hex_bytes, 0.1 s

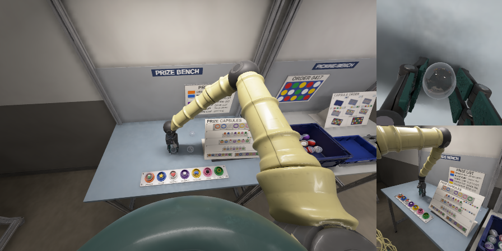R -112 798 537, 0 100 0, -100 0 -9, 42. Base. Camera 827, 0 72 70, 100 0 0

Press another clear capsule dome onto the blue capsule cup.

86482B704800800800A7C800800800
